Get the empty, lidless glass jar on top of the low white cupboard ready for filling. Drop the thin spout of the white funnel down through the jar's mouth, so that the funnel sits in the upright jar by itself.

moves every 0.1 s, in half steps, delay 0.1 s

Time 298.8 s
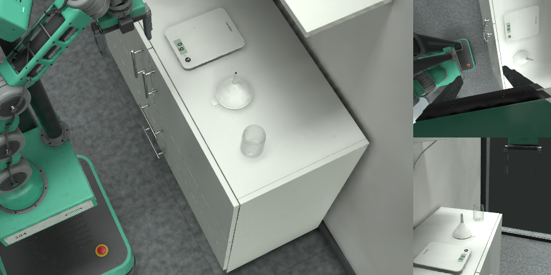C565 R456823466500600500590500544110e391802420

hold
R513500502504504495500
R532500506508508486500
R556504511515516476500
R578510515522524469496
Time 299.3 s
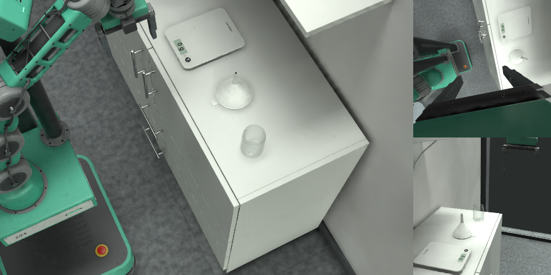C565 R461823467507600504591492540110e390802419

R581516515525526469500
R572522510523526472500
R559522511522522477500
R558530508525522473490
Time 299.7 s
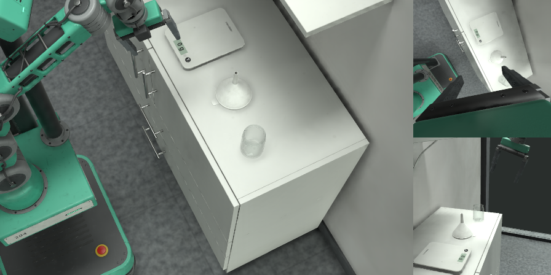C565 R476827470528595516593469520106e386801415

R566544509530524470500
R568554505534526468485
R564560507538526468500
R557564507543524472482
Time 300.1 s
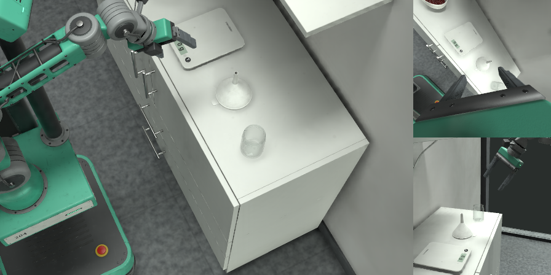C565 R490837472550582529586449495083e377800409

R550566507546520474500
R547570507550520479488
R544572508552518483500
R540572507553518485500
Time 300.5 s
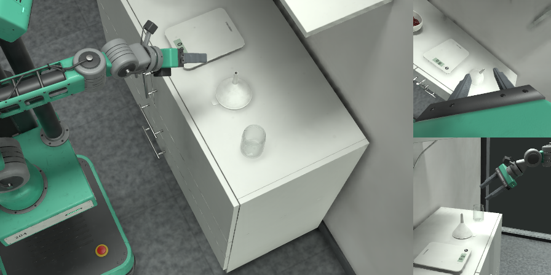C565 R501851473567560543574443464061e371801406

R536572504554516487500
R532572504554516490500
R532572504553516492500
R530574502554516495500
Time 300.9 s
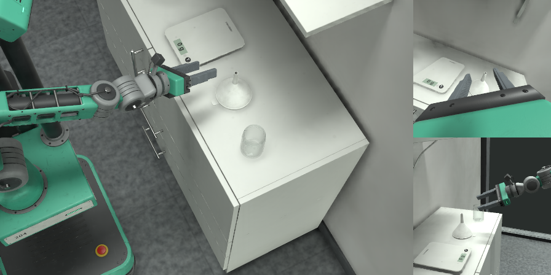C565 R509866474577536553564457436061e376803408

R529572501554514495500
R527574500554514495500
R524572501552514493500
R519562501545514493500
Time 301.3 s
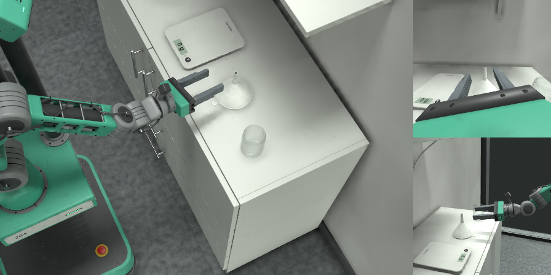C565 R515881475583514554556483419061e392809412

R513548499534510495500
R506528499520506497500
R501512498508502499500
R500502500
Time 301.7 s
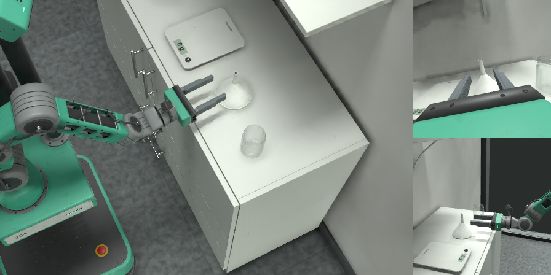C565 R517890475586501550550499414061e406817417

hold
hold
R514502508
R530504517500498500494
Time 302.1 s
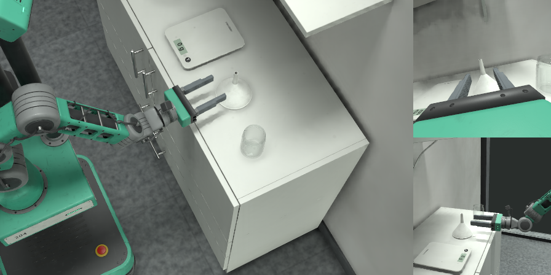C565 R518890475586500550550500414061e406818417

R544506525500494500500
R550506527500492500478
R551506528502492501500
R546506529500494500483
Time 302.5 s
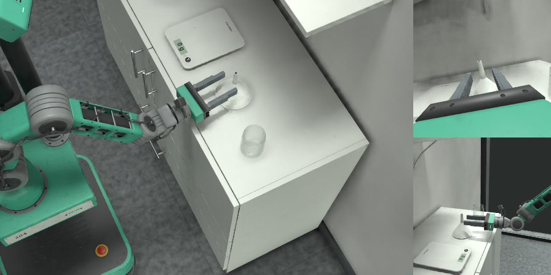C565 R527891480584500554554500416051e413822418

R533502522500496500500
R521500515
hold
hold
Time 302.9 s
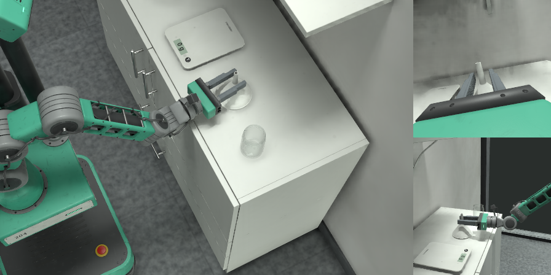C565 R534891485583500556556500417038e419826420

hold
R501500498500500500462
hold
hold
hold
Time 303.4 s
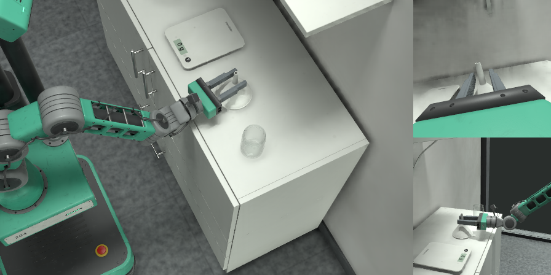C565 R534891485583500556556500417038e419826420

hold
hold
hold
hold
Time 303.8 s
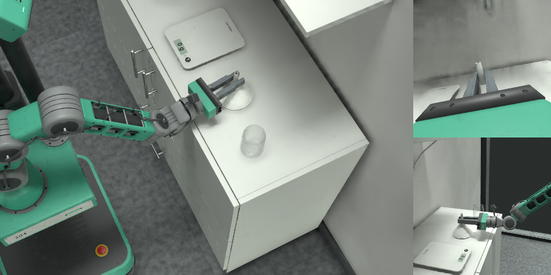C565 R534891485583500556556500417017e419826420

R500492500
R500480500
R500462500
R500444500
R500442500
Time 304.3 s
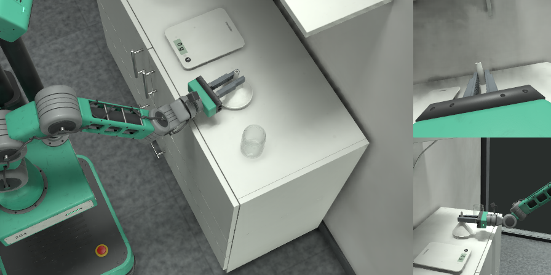C565 R534888485583500556556500417017e417824420

R498454499
R500470500
hold
hold
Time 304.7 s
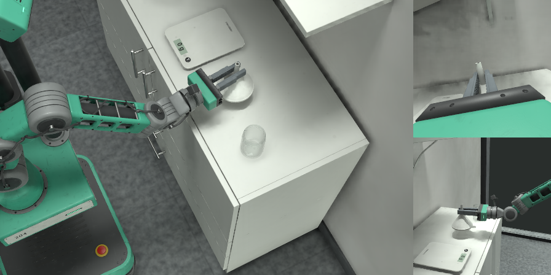C565 R534878484583500556556500417017e412819419

hold
R500486497485500489500
R502470491468500479500
R503458485452502467500
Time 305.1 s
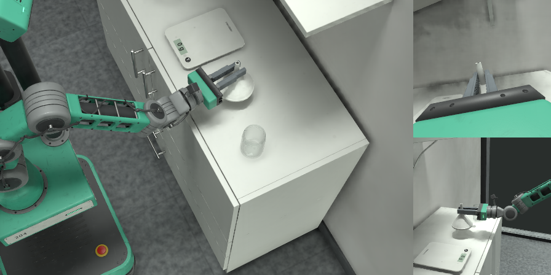C565 R534877484583500556556496417017e412819418

R505456479441504462500
R507458473436506458500
R508462469435508460500
R509468464434510461500
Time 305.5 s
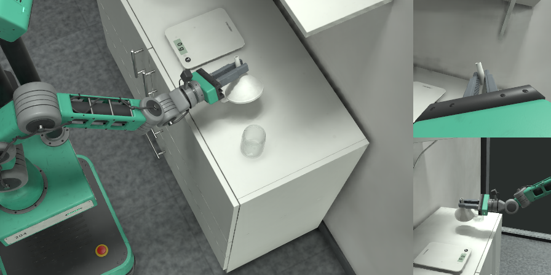C565 R535868480584500554546450427017e407816416

R511474461434510461500
R512480457433512463500
R512486457432514465500
R512490454430514466500
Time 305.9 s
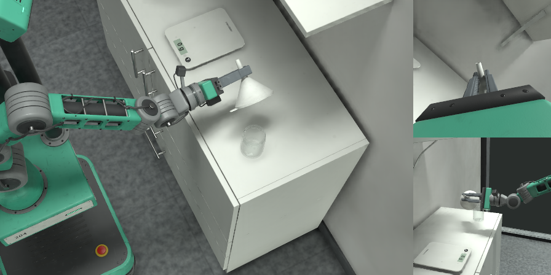C565 R537862472588500547522411459017e403813415

R512498449429514468500
R513502448431514469500
R512504449430516471500
R514510451429516472500
